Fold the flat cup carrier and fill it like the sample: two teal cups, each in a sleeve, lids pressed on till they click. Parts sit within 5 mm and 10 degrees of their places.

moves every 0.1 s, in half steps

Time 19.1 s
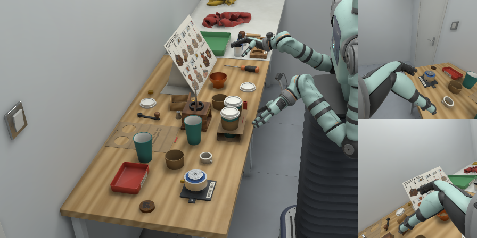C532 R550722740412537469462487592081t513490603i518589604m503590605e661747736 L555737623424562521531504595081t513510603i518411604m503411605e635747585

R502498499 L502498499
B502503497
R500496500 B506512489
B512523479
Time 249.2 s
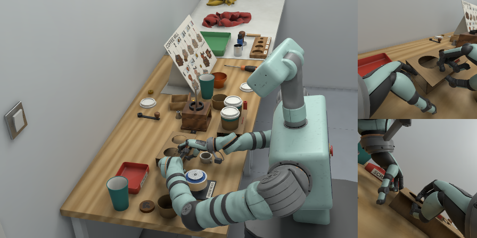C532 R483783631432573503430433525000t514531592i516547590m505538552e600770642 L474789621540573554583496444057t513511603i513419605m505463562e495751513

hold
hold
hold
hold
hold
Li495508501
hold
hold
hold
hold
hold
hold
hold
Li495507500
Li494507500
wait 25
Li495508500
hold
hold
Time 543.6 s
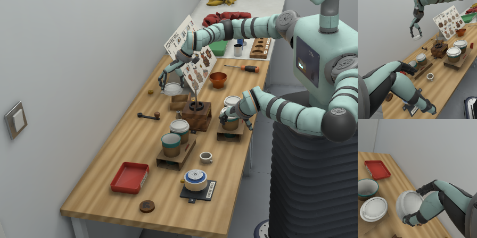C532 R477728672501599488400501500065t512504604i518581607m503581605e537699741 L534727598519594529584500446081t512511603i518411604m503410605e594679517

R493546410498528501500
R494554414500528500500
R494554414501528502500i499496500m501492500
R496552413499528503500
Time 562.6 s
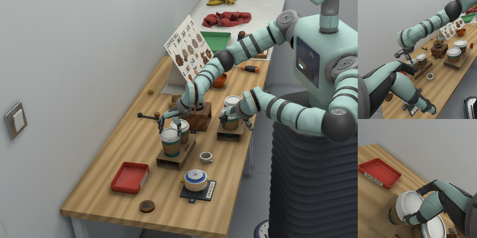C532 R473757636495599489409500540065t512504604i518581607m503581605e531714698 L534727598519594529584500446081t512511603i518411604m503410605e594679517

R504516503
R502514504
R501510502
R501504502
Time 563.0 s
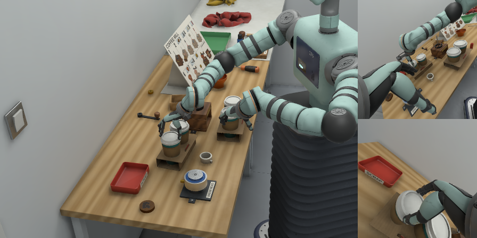C532 R473761636495599489409500540065t512504604i518581607m503581605e532715698 L534727598519594529584500446081t512511603i518411604m503410605e594679517

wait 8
Ri499494501m501493499
hold
hold
hold
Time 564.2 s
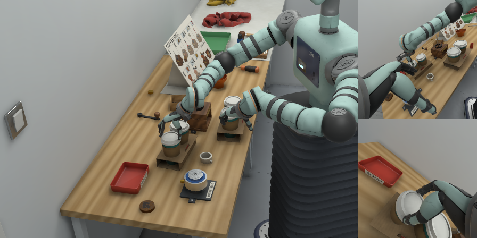C532 R473761636495599489409500540065t512503604i517581607m503581605e532715698 L534727598519594529584500446081t512511603i518411604m503410605e594679517

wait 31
Rt501511500i499497501m501496500
Rt500502500i500499500m500499500
Rt500499500i500501500m500501500
Rt500498500i500501500m500501500
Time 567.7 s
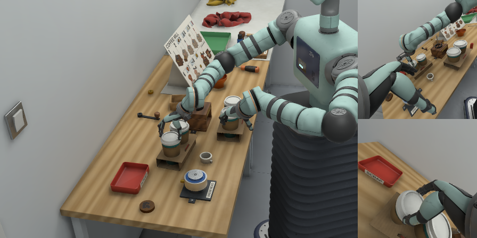C532 R473761636495599489409500540068t512502604i518583606m503582604e532715698 L534727598519594529584500446081t512511603i518411604m503410605e594679517

Rt500498500m500502500
Rt500498500m500503500
Rt500491499i500502499m500508500
Rt501486498i500504499
Rt501489498i500505498
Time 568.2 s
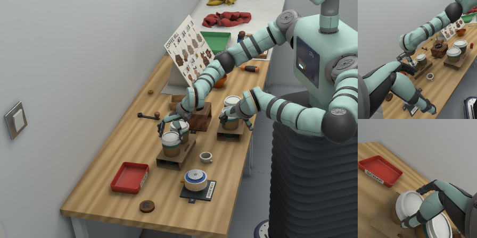C532 R473761636495599489409500540080t512493604i517583606m503588605e532716698 L534727598519594529584500446081t512511603i518411604m503410605e594679517

Rt500496499i500506498m500501500
Rm500500501
hold
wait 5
R504496503
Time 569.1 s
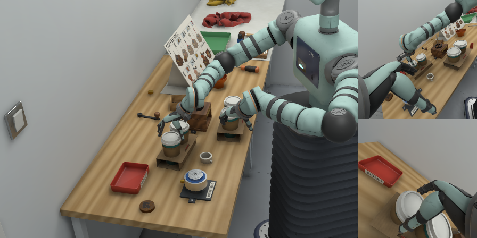C532 R473761636495599489409500540081t512489603i517587605m503589605e532716698 L534727598519594529584500446081t512511603i518411604m503410605e594679517

R504494503
R502488504e496490500
R503478507e493488508
R511464519496498502500e494492529
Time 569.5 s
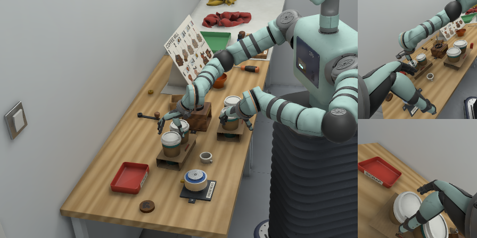C532 R474758637495599488408500540081t512489603i517587605m503589605e531714699 L534727598519594529584500446081t512511603i518411604m503410605e594679517

R524456535492492502500
R536456556487488502500
R544460574484486503500
R549462583482484504500
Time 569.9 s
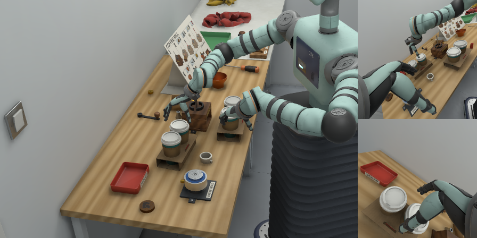C532 R480750647494598480406501533081t512489603i517587605m503589605e533714718 L534727598519594530584500446081t512511603i518411604m503410605e594679517

R551464584481482502500
R553468583481482502500
R552474586482484504500
R553480588484484503500
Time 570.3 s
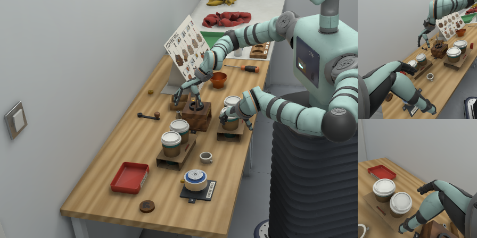C532 R491744665494594465402501520081t512489603i517587605m503589605e544712745 L534727598519594529584500446081t512511603i518411604m503410605e594679517

R553484588483482502500
R551484582481482502500
R546486573484486503500
R534490552490490503500
